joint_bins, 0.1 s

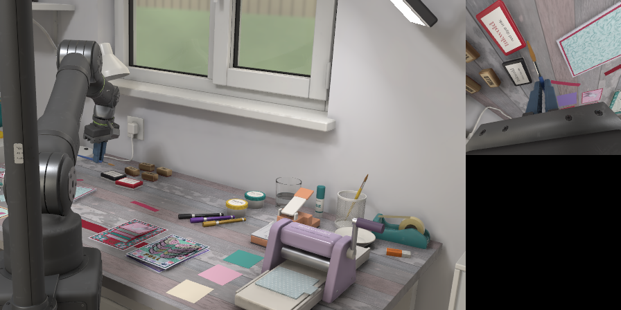R joints 8 66 41 10 65 126, 793 -69 849, 15 14 -98, -67 74 0, 8. Camera -1090 -169 1386, 95 -18 -27, -17 -98 5

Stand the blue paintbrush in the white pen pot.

129 126 130 127 130 127 0
